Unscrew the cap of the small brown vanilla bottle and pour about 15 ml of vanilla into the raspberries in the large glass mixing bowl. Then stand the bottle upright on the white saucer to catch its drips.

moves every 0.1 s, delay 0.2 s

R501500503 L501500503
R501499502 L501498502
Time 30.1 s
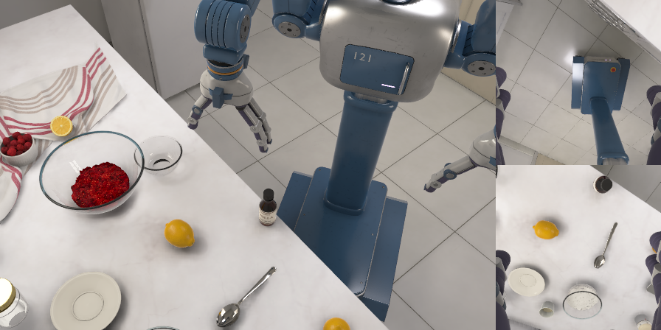C550 R492662406500600500594500466126t500425646i512574647m488574647e521590487 L598662368500600500406500534126t500575645i512426647m488426647e627590448

R499504500499501501500
R497512496498502503500
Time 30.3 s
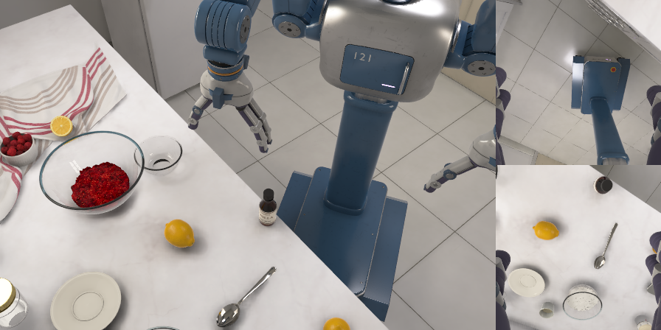C550 R492662406500600500594500466126t500425646i512574647m488574647e521590487 L598662368500600500406500534126t500575645i512426647m488426647e627590448

R495521494497502504500
R493530492496503506500
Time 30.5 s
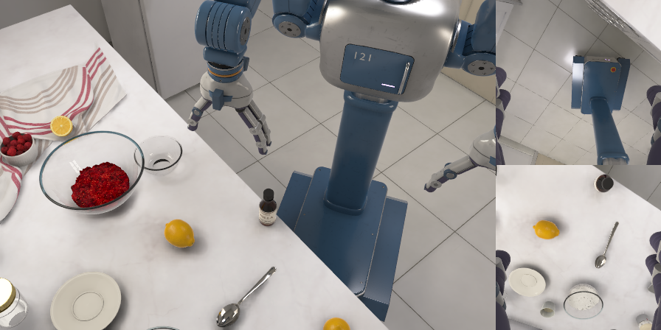C550 R491664405498600499593501465126t500425646i512574647m488574647e521590486 L598662368500600500406500534126t500575645i512426647m488426647e627590448

R492535490495503508500
R492538489493502509500
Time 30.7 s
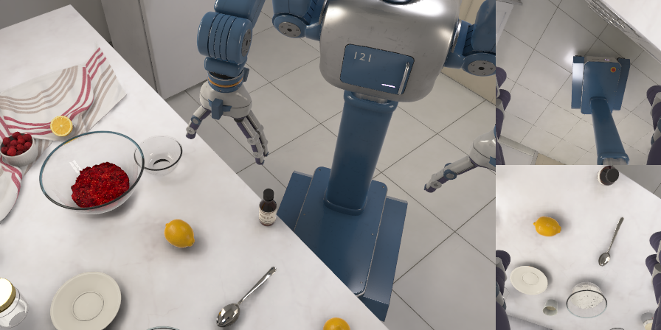C550 R489671403494600496593504463126t500425646i512574647m488574647e521591484 L598662367500600500406500534126t500575645i512426647m488426647e627590448

R492541489491500509500
R493544490490499509500
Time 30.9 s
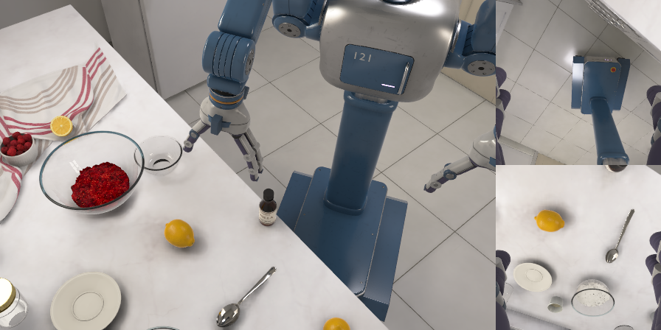C550 R487679400488599492592508461126t500425646i512574647m488574647e522592481 L598662367500600500406500534126t500575645i512426647m488426647e627590448

R495547491488498509500
R500545492487497508500
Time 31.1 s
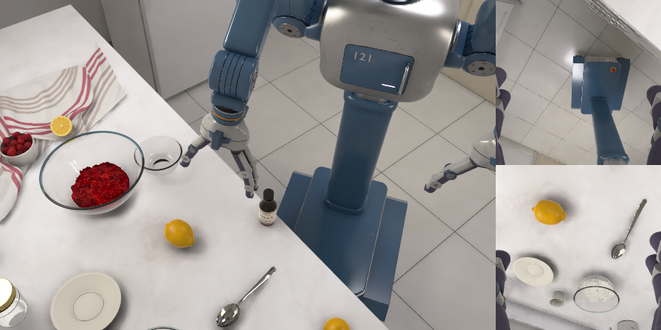C550 R485689397481597485591512460126t500425646i512574647m488574647e523594478 L598662368500600500406500534126t500575645i512426647m488426647e627590448

R505542494486495507500
R510535495485491506500
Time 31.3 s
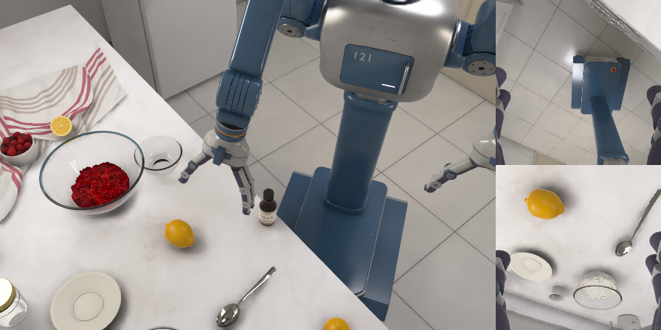C550 R485699394476594476591513461126t500425646i512574647m488574647e524596475 L598662367500600500406500534126t500575645i512426647m488426647e627590448

R515527496485488505500
R520521498485488503500
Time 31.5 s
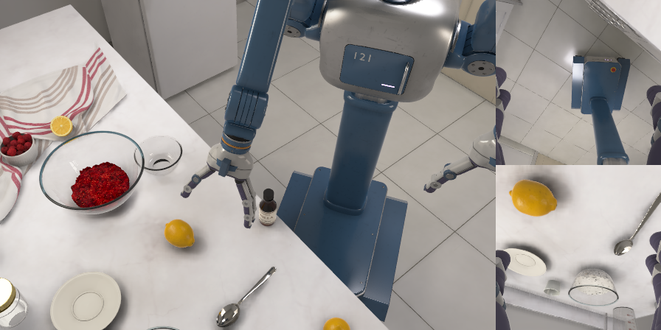C550 R486707392473590465593514465126t500425646i512574647m488574647e526597472 L598662367500600500406500534126t500575645i512426647m488426647e627590448

R525518500485487500500
R527515503486487498500
